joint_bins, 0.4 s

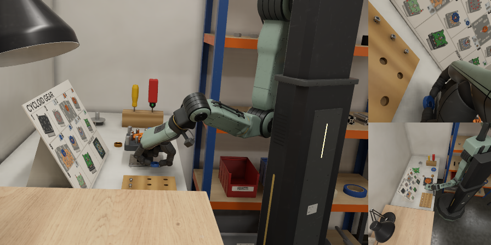R joints -100 -3 114 -40 -95 30, 144 402 30, 30 -22 -93, 59 81 0, 12, tips 22 34 129, 23 78 130, 8 53 82, -13 49 73. Torso joints 635. Base. Camera -864 950 487, 81 -52 -26, -52 -85 7

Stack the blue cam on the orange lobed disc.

137 119 163 151 141 69 0 128 130 128 128 126 128 128 128 126 128 129 126 128 128 128 128
